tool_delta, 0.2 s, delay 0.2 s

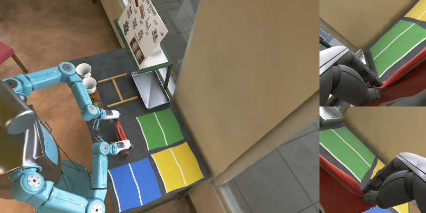R -49 1374 503, 16 98 7, 91 -18 39, 0, tips 13 42 124, 21 51 125, 4 54 124. L -122 1376 676, 16 98 7, -90 17 -39, 0, tips 12 -38 123, 22 -47 125, 4 -53 123. Base. Camera 1500, 9 86 50, 99 -10 0

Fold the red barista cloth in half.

R499510484491500500500t506531484i498480490m501493496 L499491484508501500500t506477490i497517492m501503498
